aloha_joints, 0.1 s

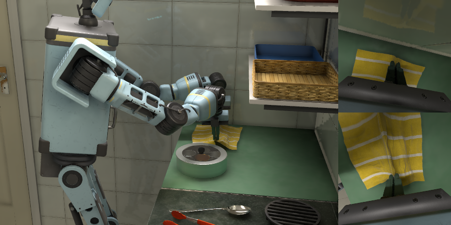R joints 62 -1 -57 61 43 -86 -23, 531 24 44, 12 14 -98, 94 -32 7, 2. L joints 54 -10 3 56 -23 -93 73, 602 220 45, 16 23 -96, 94 -33 8, 2. Torso joints 515. Base. Camera 16 -1709 811, 16 92 -34, 98 -17 0
[0.946, -0.179, 0.057, 0.972, -0.407, -1.628, 1.271, 0.02, 1.085, -0.016, -0.993, 1.070, 0.745, -1.499, -0.404, 0.02, 0.515, 0.000, 0.000, 0.000]

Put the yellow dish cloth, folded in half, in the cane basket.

[0.874, -0.186, 0.069, 1.156, -0.376, -1.616, 1.236, 0.04, 1.086, 0.012, -1.037, 1.192, 0.655, -1.524, -0.320, 0.04, 0.515, 0.000, 0.000, 0.000]
